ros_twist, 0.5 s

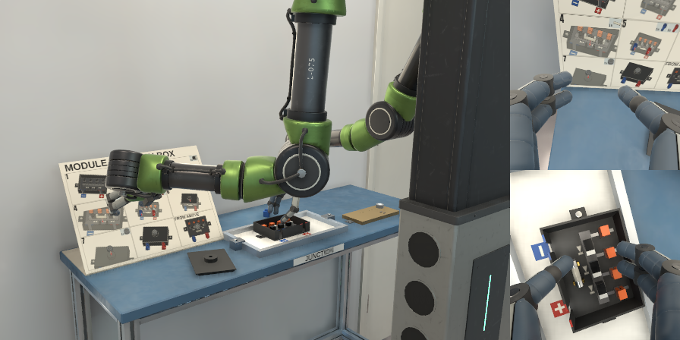R 548 -98 926, 23 38 -90, 97 -18 17, 48, tips 0 -33 145, 12 32 147, -12 32 146. L 502 402 1060, 82 -3 -58, -3 -100 0, 50, tips 0 34 146, 12 -33 146, -12 -33 147. Base. Camera -617 861 1434, 78 -58 -24, -60 -80 0

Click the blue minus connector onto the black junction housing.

right_twist: {linear: {x: 0.032, y: 0.020, z: 0.002}, angular: {x: -0.24, y: -0.11, z: 1.44}}
right_gripper: {position: 0.047}
right_thumb: {thumb_x: 0.000, thumb_y: 0.000, thumb_z: 0.000}
right_index: {index_x: 0.000, index_y: 0.000, index_z: 0.000}
right_middle: {middle_x: 0.000, middle_y: 0.000, middle_z: 0.000}
left_twist: {linear: {x: 0.000, y: 0.000, z: 0.000}, angular: {x: 0.00, y: 0.00, z: 0.00}}
left_gripper: {position: 0.050}
left_thumb: {thumb_x: 0.000, thumb_y: 0.000, thumb_z: 0.000}
left_index: {index_x: 0.000, index_y: 0.000, index_z: 0.000}
left_middle: {middle_x: 0.000, middle_y: 0.000, middle_z: 0.000}
cmd_vel: {linear: {x: 0.000, y: 0.000}, angular: {z: 0.000}}
